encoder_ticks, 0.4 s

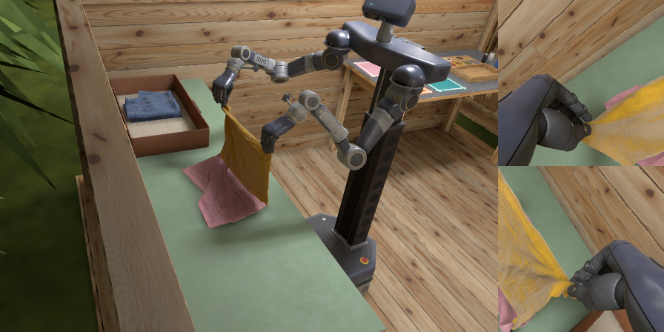R joints 55 62 -53 81 71 -72 -23, 598 -295 296, 16 10 -98, 84 51 19, 0, tips 21 42 124, 23 55 127, 5 40 122, -13 47 122, -27 49 109. L joints 1 45 -23 93 0 -90 21, 603 90 297, 19 0 -98, -98 2 -19, 0, tips 13 -38 124, 21 -52 126, 3 -52 127, -12 -47 122, -28 -49 109. Torso joints 664. Base. Camera 1385 1214 1165, -44 -69 -58, -87 48 9
2676,2755,1443,2970,2855,1226,1790,0,21,42,124,23,55,127,5,40,122,-13,47,122,-27,49,109,2061,2561,1786,3109,2049,1025,2291,0,13,-38,124,21,-52,126,3,-52,127,-12,-47,122,-28,-49,109,664,0,0,2048

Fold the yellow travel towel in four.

2637,2763,1419,2975,2848,1239,1820,0,22,86,95,17,22,110,6,34,117,-13,48,122,-27,50,109,2109,2538,1807,3135,2072,1022,2247,0,22,-82,97,19,-28,112,5,-35,118,-12,-46,122,-28,-50,109,664,0,0,2048
